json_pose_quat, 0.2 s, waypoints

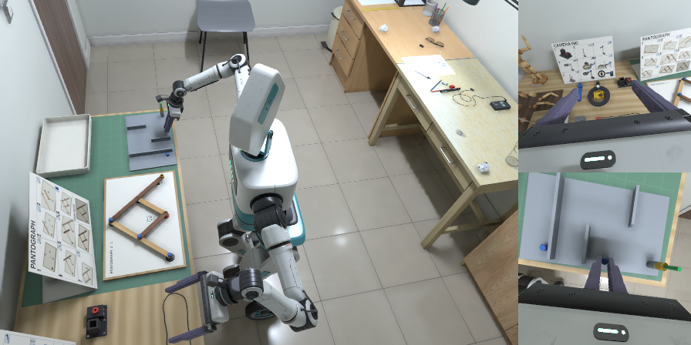R 398 -554 41, 32 2 -95, 9 -100 1, 15. L 381 503 377, 83 0 -56, 3 -100 4, 128. Base. Camera 299 891 1510, -17 -60 -78, -98 17 8
{"right": {"position": [0.398, -0.554, 0.041], "rotation": [0.003, -0.986, -0.043, -0.161], "gripper": 0.015}, "left": {"position": [0.381, 0.503, 0.377], "rotation": [0.010, 0.883, 0.024, 0.468], "gripper": 0.128}, "base": [0.000, 0.000, 0.000]}

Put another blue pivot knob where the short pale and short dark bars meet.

{"right": {"position": [0.400, -0.487, 0.076], "rotation": [0.007, -0.985, -0.047, -0.163], "gripper": 0.000}, "base": [0.000, 0.000, -0.001]}
